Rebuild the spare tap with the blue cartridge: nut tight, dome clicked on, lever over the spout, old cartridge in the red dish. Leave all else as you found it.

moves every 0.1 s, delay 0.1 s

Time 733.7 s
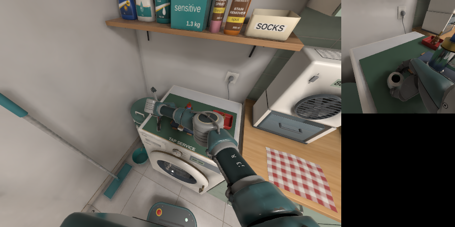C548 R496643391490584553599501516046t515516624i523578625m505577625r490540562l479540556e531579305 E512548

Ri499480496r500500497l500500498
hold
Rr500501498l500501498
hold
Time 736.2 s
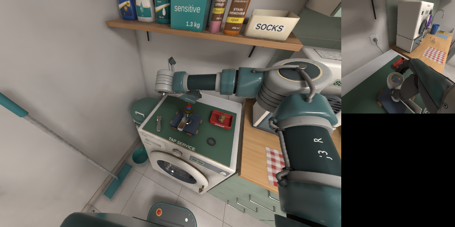C548 R525595365504584554600500493046t515516624i524578625m506577625r490542556l478542551e565537305 E512548

R503525496
R499522498
R498518499
R499510498
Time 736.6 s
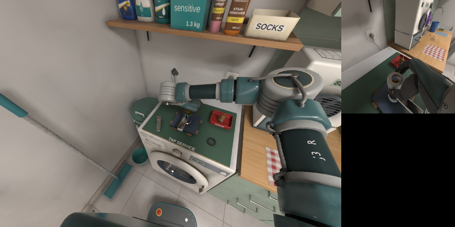C548 R526605363504584554600500492046t515516624i524578625m506577625r490542556l478542551e567542304 E512548

R499503499
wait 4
R498499499
hold
R498499499
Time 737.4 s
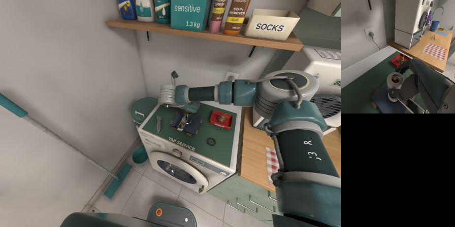C548 R526607363504584553600500492046t515516624i524578625m506577625r490542556l478542551e567544305 E512548

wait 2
R498500500
R498501501
R498504500
R499505499
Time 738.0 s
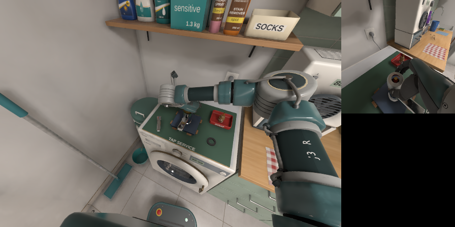C548 R526607364504584553600500492046t515516624i524578625m506577625r490542556l478542551e566544305 E512548

R499503499
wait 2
R498500499
R499501499
R499503499
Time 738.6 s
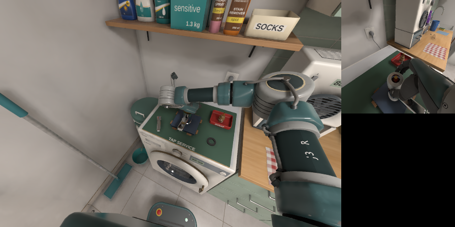C548 R526609364504584553600500492046t515516624i524578625m506577625r490542556l478542551e566545305 E512548

R499505499
R499506499
R499505499
R499503499
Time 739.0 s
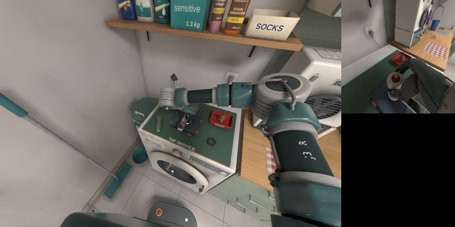C548 R526611364504584553600500492046t515516624i524578625m506577625r490542556l478542551e566546305 E512548

hold
hold
hold
R499500499t503544484i497477495m499478493r500501499
R499502500t504546482m499477492
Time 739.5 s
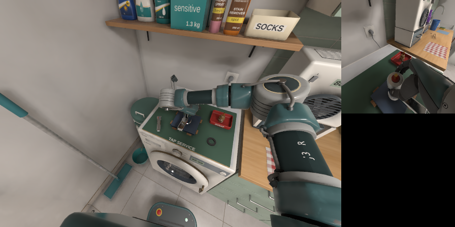C548 R526612364504584553600500492046t515516624i524577625m506577625r490542556l478542551e566546305 E512548

R499507500
R499512499i498476494
R499515499t504544483
R499515499t503542485i498478495m500479493
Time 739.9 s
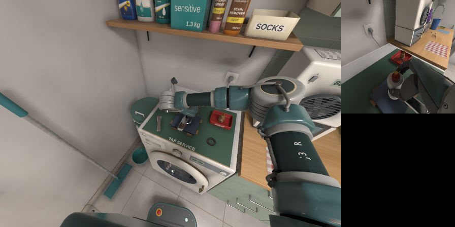C548 R526615364505584554600500491046t515517624i524578625m506577625r490543556l478542551e566548306 E512548

R499519500t502540487i497479496m499480494
R499523500t502539488m499480494
R500522501
R500519501t501538488
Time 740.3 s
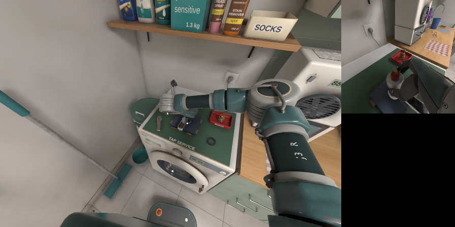C548 R526618365505583555600500492046t518516624i525578625m507576624r490543556l478542551e565550308 E512548

hold
Rt501541486i497478495
R500515502t501543485i497477495m498479494
R500509502t501545484i497476494
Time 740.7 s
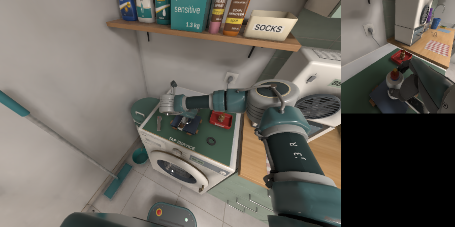C548 R526618365505583555600499492046t519516624i525577625m507576624r490543556l478542551e565551308 E512548

R499504502
R499499502
R499496501t502544485i497477495
R499496500
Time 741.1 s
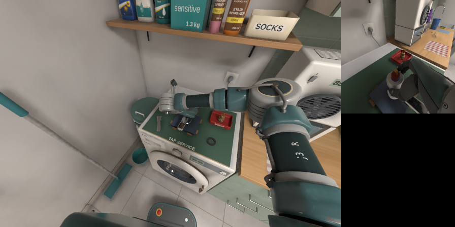C548 R526617364505584553600500492046t517516624i524577625m505576624r490543556l478542551e565549306 E512548

Rt503542486i498478495m500480494
R499497500t503540487i498479495m501481494
Rt504539488i498480496
Rt504538489i498481496m500482495
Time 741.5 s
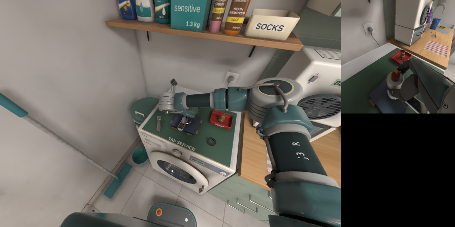C548 R526616364505585553600500491046t516516624i524577625m506576625r490543556l478542551e565549306 E512548

R499498500t504537489
R499499500t503529493i498486497m500486496
Rt501510499i500495500m501495499
Rt500499500i500501500m501500500
Rm500501500
Rt500499500i500502500m500502500
Rt500499500i500502500m500502500
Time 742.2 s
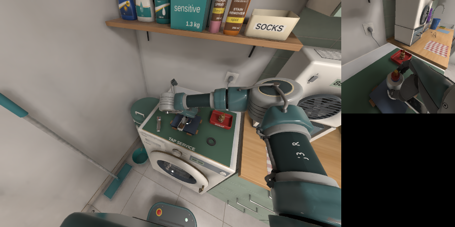C548 R526616364505584553600500491051t516513624i524579625m506577625r490543556l478542551e565549306 E512548

Rt500495499i500505500m500506500r500499501l500499501
R499500499t500491499i500510500m500512500r500499502l500498504
Rt499492500i500510500r500498506l500499503
R499500499i500505499m500505500r500499504l501498503
